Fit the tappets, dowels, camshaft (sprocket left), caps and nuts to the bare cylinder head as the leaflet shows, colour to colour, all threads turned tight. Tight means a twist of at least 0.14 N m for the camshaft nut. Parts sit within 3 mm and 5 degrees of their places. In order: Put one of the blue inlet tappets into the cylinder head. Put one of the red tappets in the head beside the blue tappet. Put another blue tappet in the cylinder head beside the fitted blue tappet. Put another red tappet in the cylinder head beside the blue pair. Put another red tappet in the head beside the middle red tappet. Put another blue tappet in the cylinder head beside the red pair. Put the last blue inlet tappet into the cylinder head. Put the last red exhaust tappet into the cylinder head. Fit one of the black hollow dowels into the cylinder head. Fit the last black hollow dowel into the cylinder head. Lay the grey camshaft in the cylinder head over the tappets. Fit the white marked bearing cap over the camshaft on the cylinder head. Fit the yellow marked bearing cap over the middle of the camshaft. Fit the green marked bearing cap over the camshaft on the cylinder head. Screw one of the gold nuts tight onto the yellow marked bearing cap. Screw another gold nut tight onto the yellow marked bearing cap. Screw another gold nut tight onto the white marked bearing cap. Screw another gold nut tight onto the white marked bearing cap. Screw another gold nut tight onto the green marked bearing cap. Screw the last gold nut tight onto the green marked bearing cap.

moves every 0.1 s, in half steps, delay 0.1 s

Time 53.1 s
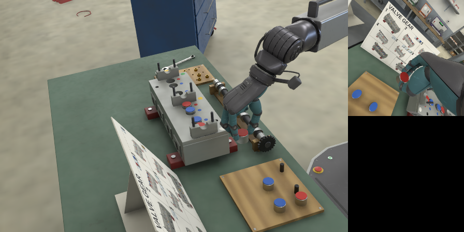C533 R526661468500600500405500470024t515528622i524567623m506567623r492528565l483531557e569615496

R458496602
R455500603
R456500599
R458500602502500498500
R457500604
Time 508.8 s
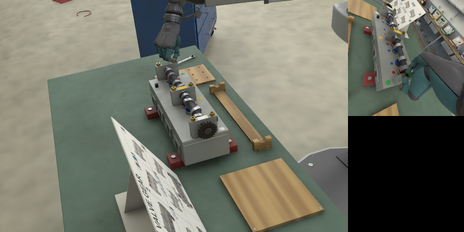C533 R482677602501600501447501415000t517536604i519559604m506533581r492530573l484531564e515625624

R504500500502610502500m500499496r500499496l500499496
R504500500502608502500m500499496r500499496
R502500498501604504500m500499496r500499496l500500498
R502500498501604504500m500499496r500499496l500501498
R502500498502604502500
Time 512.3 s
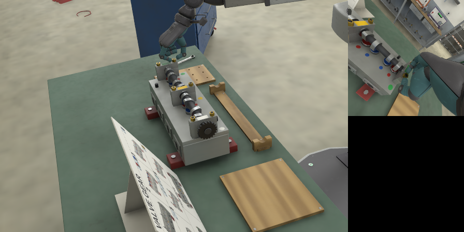C533 R483676602501600502414502449003t518531604i518564605m507535584r492531578l482532569e531624614

R494500497496390500500m500501502
R496502500496390498500m500501501
R496502498499390496500
R496502498499390496500
R498502498499392496500
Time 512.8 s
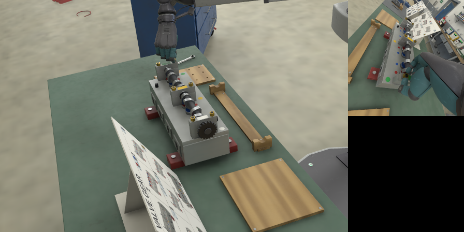C533 R482676601499600501511501401004t518532604i518564605m506536586r492531578l482532570e501625625

R498502498499394496500
R498500498499432496500
R498498498498476498500
R500498500500496498500
R500500500
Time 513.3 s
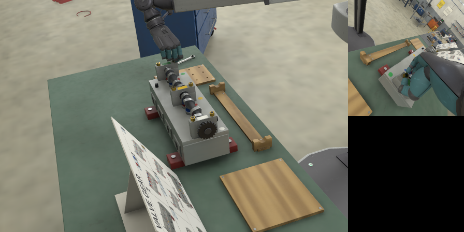C533 R482676601499600500558500419004t518532604i518564605m506536586r492531578l482532570e488625619

Rt500501500i500498499
R500500500500504500500t500505500i501495499
R500500500500508500500
R498500500500514500500i501495499
R498500500500526500500t500499500i500499499
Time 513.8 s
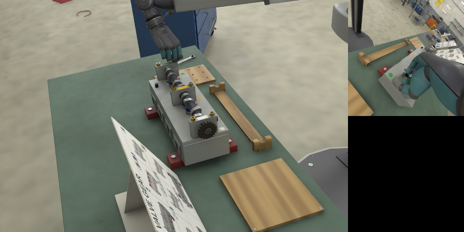C533 R482676601500600500555500416000t518535604i519560605m506536586r492531578l482532570e489625620

R500500502500556500500t500500499i500497498m500499499r500500498
R500502502500590500500t501503497i501495496m500498496r500499496l501499497
R500500502500606502500t501505497i501494497
R500500504500610502500m500498496r500499496l502499496
R502500502500610502500t500506497i501493497m500498496r500499496l502500496
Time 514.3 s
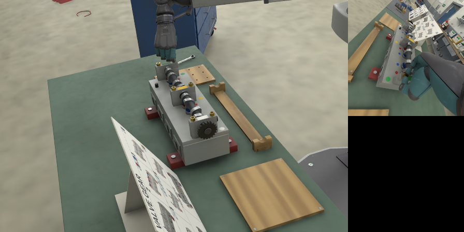C533 R482677601500600501485501401000t518535603i519559604m506535583r492530575l483531567e504625625

R502500502500608502500m500498496r500499496l502500496
R504500500500610502500m500499496r500499496l501499496
R504500500502610502500m500499496r500499496l500499496
R502500500502606502500m500499496r500499496
R502500498502604502500m500499496r500499496l500500498
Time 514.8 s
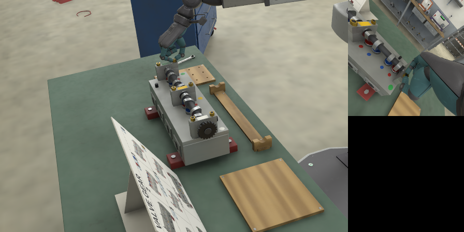C533 R483677602502600500407502463000t517536604i519559604m506533577r492529570l484530560e530625616

R502500498502604502500m501499496r500499496l500501498
R502500498504604502500
R500500498504606502500m500500497r500500497l500501498
R500500498504610500500
R500500498504610500500
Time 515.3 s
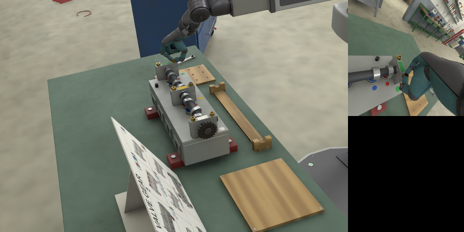C533 R483677602501600498419501558000t518536604i519559604m507532572r492528566l483531557e534625594

R499500496502610500500m500501498r500501498
R498500498502610498500
R498500498502610498500
R498500498502610498500
R496500498500608496500
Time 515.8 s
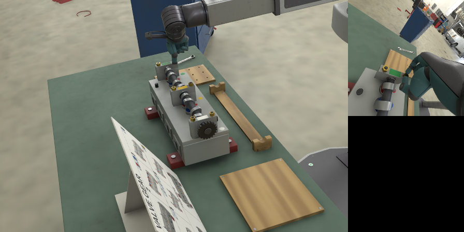C533 R484677601499600499510501600000t518536604i519559604m507533570r492529564l483531556e513625579

R496500498500576496500
R498500500500530496500
R500500500500506498500
hold
Rt500504498i501494497
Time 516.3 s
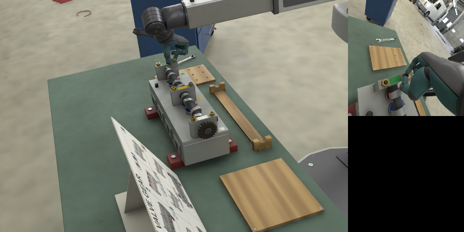C533 R483677601500600500552501586000t518536604i519559604m507533570r492529564l483531556e497625579

R498498500t500502499i500497499
R498498500500498500500t500499500i500501500r500500501
R498498500500492500500r500499500
R500498500500488500500t500499500r500500499
R500498502500460500500t500499500i500500499r500500499
R500498502500424500500t500498500i500501500
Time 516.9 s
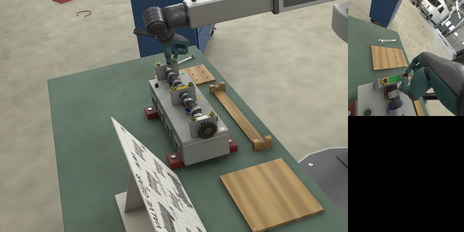C533 R483676601500600499544501590000t518535604i518561605m507533570r492528564l483531556e498625579

R500498502500404500500t500497500i499503501
R500498502502400500500
R500498502502398500500i500502500m500500503r500500502l500500502
R500500504500398500500m500502506r500500505l500499505
R500500504500398502500m500501511r499502508l500500506
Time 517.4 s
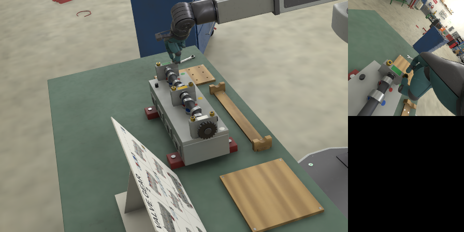C533 R483676601502600500456501590002t518532604i518564605m507533571r493528566l483531557e520624581

R500500502500398502500m499502511r499501506l499501507
R498500502498398502500m499502509r499501505l500501505
R498500504498400502500m499502506r500501503l500500506
R498500504498400502500m500501503r500501503l500500505
R496500501498400500500m500501502r500501503l500500504
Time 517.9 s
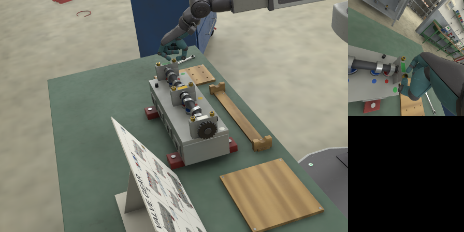C533 R483676602501600501401501514003t518532604i518564605m506535585r492530575l482531566e535624599

R496500501498400500500r500501503
R496500501496400500500m500501501l500501502
R494500501496398500500
R494500499496398500500l500501502
R496502500496418500500
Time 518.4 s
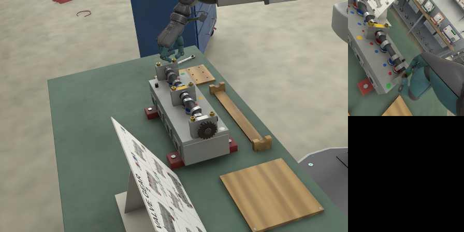C533 R482676602500600502432501427004t518532604i518564605m506536586r492531578l482532570e525624619

R498504500498444500500
R498504500498470498500
R498502500498490498500
hold
hold
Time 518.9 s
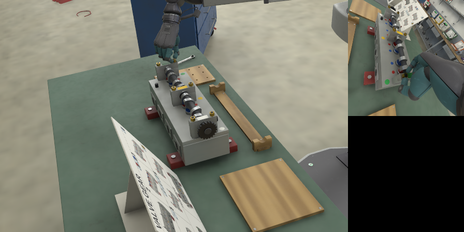C533 R482676602500600500462500408004t518532604i518564605m506536586r492531579l482532571e514625625

R500502500500502500500t500502500i500498499
R500502500500504500500t500505500i500495499
R498502500500508500500
R498502502500518500500i501496499
R500500502500550500500t500497500i500499500
R502500502500582500500t501507495i502491495m500499499r500499497l501500498
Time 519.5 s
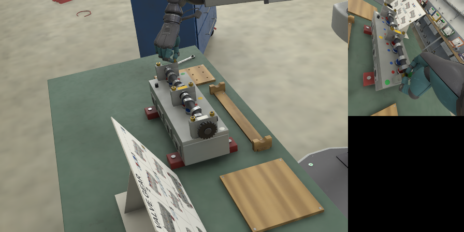C533 R482677602500600500455500411000t518535604i519561604m506536586r492531579l482532571e516625625

R504500502500594500500t502517489i504482488m500498496r500499496l501499496
R504500502502598500500t504524483i506477480
R504500500502598502500i505478481m500498496r500499496l502499496
R504500499502598502500t503525482i506477481m500498496r500499496l502500496
R504502499502598502500t502525480i505479483m500499496r500499496l501500496
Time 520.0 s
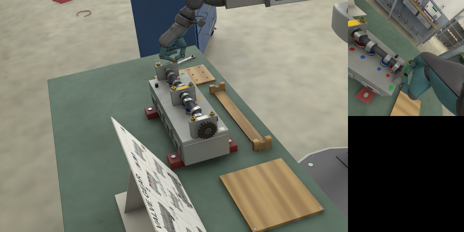C533 R483676603501600500403501477000t519536604i519557602m506534582r492530575l483531566e533625611

R502502496502594502500m500499496r500499496l501499496
R500504496502572502500t502525479m500499496r500499496l500499496
R499508496502548502500m500499496r500499496l500500496
R499510496502538500500m500499496r500499496
R497512496502542498500t502525478m501499496r500499496
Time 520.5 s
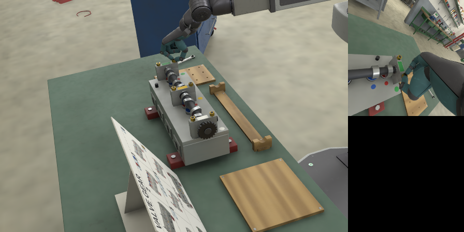C533 R484676602500600499413500549000t519537605i519558603m506532576r492529569l483530560e535625595

R497514496500566498500
R497514496500592498500i505478483m500500497r500500497l500500499
R497512496500604498500t503524479i506478482
R497512496500600498500
R496512498502562498500m500501498r500501498
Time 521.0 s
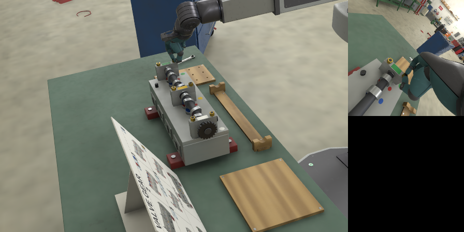C533 R484676601499600499465501594000t517537605i519558603m507532571r492528565l483531557e522625582

R496512500502522496500
R498514500
hold
R498512500t505521486i504482486
R498508500t501507495i501493496
R498500500t500499500i500501500r500499500
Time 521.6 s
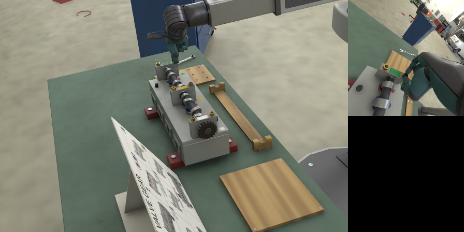C533 R484676601500600500491500600000t515537605i519558603m507533570r492529564l483531557e514625578

R498492500r500499500
R498484500t501499500r500500499
R500472502500498500500t500498500i499502501m500500501r500501500l500500501
R500464502500492500500t501495500i499505501m500502505r499501505l500500502
R501458508500480500500t502493501i499508502m500501510r499500506l500500508
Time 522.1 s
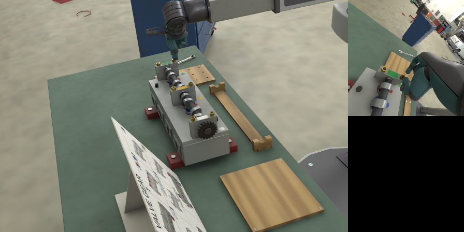C533 R484671601500600500490500599000t515535605i519560604m507533570r493529565l483531557e514622579

R504456517500470500500i499506501m499502512r499502510l500500508
R507456523500468500500t501497499m499501507l500501509
R508462529500466500500m500502505
R511470538500466500500m500501503r500501503l500502505
R515480544500466500500m500501503l500501502
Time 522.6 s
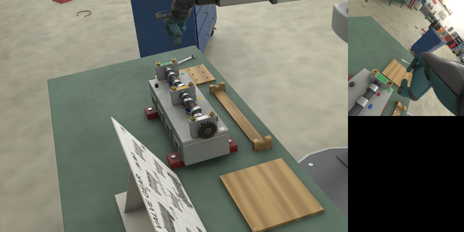C533 R486660607501600500462500592007t517529604i518567605m507535583r491531576l482531568e523612585

R514486548500466500500m500501503l500501502
R514492548500466500500l500500502
R516496548500466502500m500501502
R516498550500466502500
R514500550500466500500
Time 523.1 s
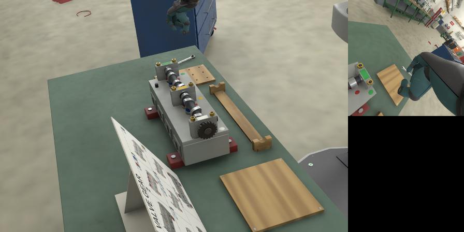C533 R490657620500600500434500575008t517529604i518567605m507536586r492531578l482532570e535609601

R514500550500466500500
R514500546500472500500
R513502540500480500500
R507502523500488500500
R501500508
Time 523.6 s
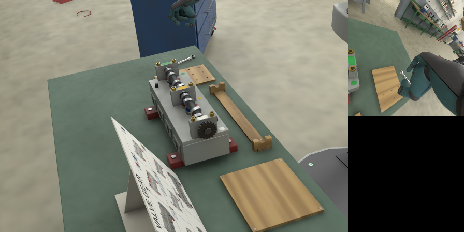C533 R494657633500600500416500555008t517529604i518567605m507536586r492531578l482532570e543609617

hold
hold
hold
hold
hold
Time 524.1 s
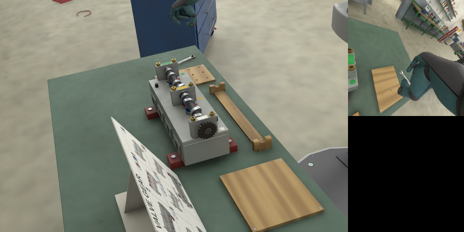C533 R494657633500600500416500554008t517529604i518567605m507536586r492531578l482532570e544609618

hold
hold
hold
hold
hold
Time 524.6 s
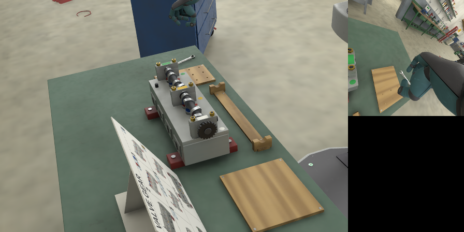C533 R494657633500600500416500554008t517529604i518567605m507536586r492531578l482532570e544609618

done
